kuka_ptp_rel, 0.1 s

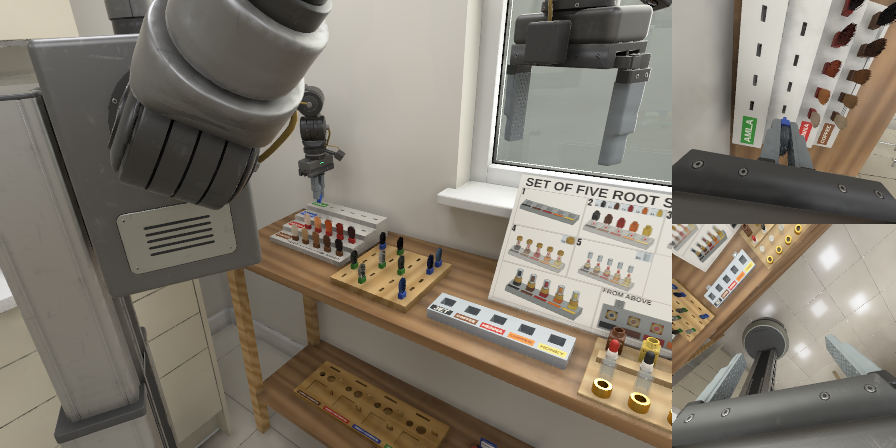R joints -30 140 50 117 -74 40 157, 430 -324 472, 0 0 -100, 0 -100 0, 110. L joints 97 65 -122 91 -64 3 -128, 457 539 131, 0 0 -100, -89 -45 0, 11. Torso joints 826. Base. Camera 53 -639 584, 33 85 -41, 92 -38 -6

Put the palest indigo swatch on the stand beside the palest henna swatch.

R: PTP_REL {A1 0.09, A2 -0.09, A3 0.01, A4 0.13, A5 -0.02, A6 0.00, A7 0.05}
L: PTP_REL {A1 -1.75, A2 -0.53, A3 -0.06, A4 -1.01, A5 1.66, A6 -0.22, A7 -0.29}
L: GRIP(0.0)
